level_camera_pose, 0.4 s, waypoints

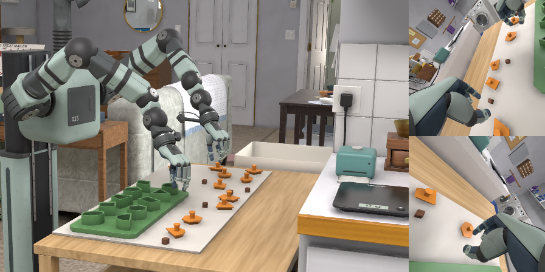R -61 452 1663, -1 100 -4, 69 -2 -73, 15, tips 13 20 104, 13 59 106, 5 36 62, -8 34 55. L 45 427 1910, 0 100 0, -64 0 77, 16, tips 12 -20 104, 12 -59 105, 5 -37 62, -9 -34 55. Base. Camera 1305, 0 18 98, 100 -2 0
R485613666499600496569498427015t500500500i500500500m500500500r500500500 L511607728500600500436500577016t500500500i500500500m500500500r500500500 B500500500

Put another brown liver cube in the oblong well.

R501621684500600499595499470015r500500499
